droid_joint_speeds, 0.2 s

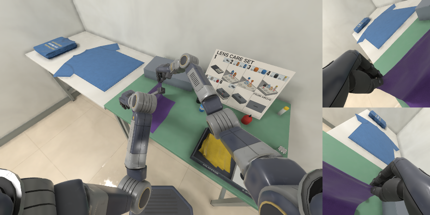R joints 0 63 -26 41 53 -60 -39, 704 7 1005, 14 17 -98, 61 76 22, 0, tips 13 42 124, 21 51 126, 4 52 126, -12 47 122, -28 49 109. L joints -57 30 37 103 -57 -87 37, 511 142 1008, 18 14 -97, -77 -60 -23, 0, tips 17 -43 125, 21 -53 126, 4 -48 125, -12 -47 121, -28 -49 110. Torso joints 643. Base. Head 0 52. Camera 110 0 1498, 62 0 -79, 0 -100 0

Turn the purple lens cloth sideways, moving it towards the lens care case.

[-0.16, 0.10, 0.02, -0.37, 0.04, 0.18, -0.15, 1.00, 0.000, 0.000, 0.000, 0.000, 0.000, 0.000, 0.000, 0.000, 0.000, 0.000, 0.000, 0.000, 0.000, 0.000, 0.000, 0.11, -0.06, 0.07, -0.08, 0.14, 0.15, -0.01, 1.00, 0.000, 0.000, 0.000, 0.000, 0.000, 0.000, 0.000, 0.000, 0.000, 0.000, 0.000, 0.000, 0.000, 0.000, 0.000, 0.000, 0.000, 0.000, 0.00, 0.00, 0.00]
